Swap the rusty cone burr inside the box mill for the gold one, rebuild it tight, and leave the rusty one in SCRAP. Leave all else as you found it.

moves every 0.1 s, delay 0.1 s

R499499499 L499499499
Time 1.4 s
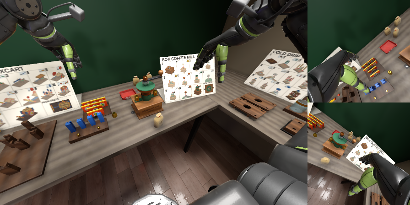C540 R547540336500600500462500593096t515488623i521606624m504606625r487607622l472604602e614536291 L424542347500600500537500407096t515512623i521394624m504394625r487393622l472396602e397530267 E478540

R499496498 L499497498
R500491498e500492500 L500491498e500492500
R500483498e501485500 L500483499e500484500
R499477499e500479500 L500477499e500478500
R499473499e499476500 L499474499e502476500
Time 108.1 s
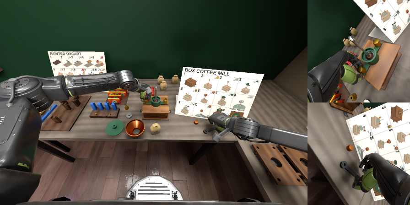C547 R587634325530595510467500594016t518525607i517568608m506544574r490540566l479539560e632556249 L488612359500600500461499408017t514469624i524436625m506438624r490460565l478461559e409553304 E500547

L501499499500446500500i499508498l501500497
L501498500501442500500t503486496i499508498m500506498r500500497
L500498500501441500500r500500497l501500498e551498515
L500498500500445500500t504485496l501500498
L500498500500452501500r500500497l500500498
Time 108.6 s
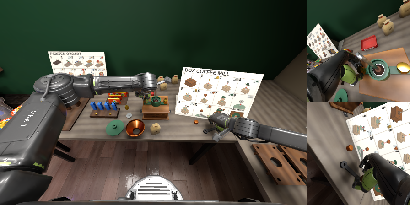C547 R586634325530595510467500594016t518525607i517568608m506544574r490540566l479539560e632557249 L488613359501600500551499414015t513469624i524438625m506439624r490460561l479461556e425554310 E500547

L500498499500466501500e532503504
L500498499500484501500t506484495r500499497l500500498
hold
Lr500499498l500499498
hold
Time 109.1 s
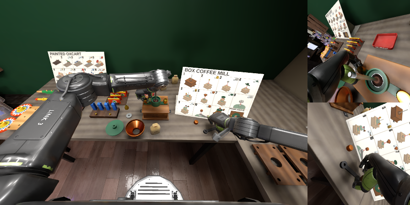C547 R586634325530595510467500594016t518525607i517568608m506544574r490540566l479539560e632556249 L488612358500600500581500441015t513469624i524437625m506439624r490460558l479460553e439555312 E500547

L499499501500502500500t503492498i499504499m500503499
L499498501500506500500t499500500i500501500m500501500r500500501l500501501
L499498501500518499500t500502500i500498500m500498500
L499499501500535499500t500504500i500496500m500495500
L499499499500548500500i500496500e457493492
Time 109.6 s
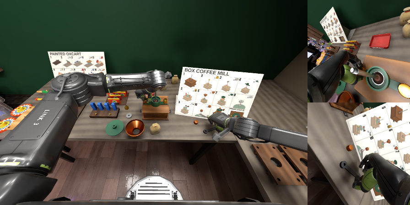C547 R586634325530595510467500594016t518525607i517568608m506544574r490540566l479539560e631556249 L488612359500600500567500426020t513472624i524436625m506438625r490459558l478461553e435554312 E500547

L498499498500555500500
L499499499500557500500e453495485
L499499499500557499500m500498500r500500502l501500502
L499499499500553499500t502496501i499504501m500504501r500500508l501500507e469494486
L499499499500546499500i499504501m500503501
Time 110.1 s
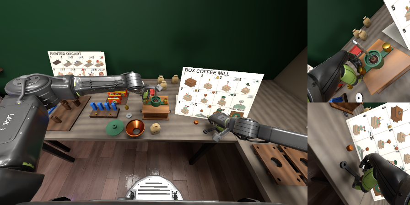C547 R586633325530595510467500594016t518525607i517568608m506544574r490540566l479539560e632556249 L488612359499600499471499404025t513474624i524433625m506433625r490460559l478461554e412552306 E500547

L499498500500533499500t501496500i500505500m500504500r500500505
L499498500500512499500i500503499m500501499
L499499499500491499500t501492497i499505498m500503498r500500499l500500499
L499499498500472499500t501485496i499508498m500506498r500500497l500500497e508509505
L499498499500458500500t502483494i498509497m500507497l501500497
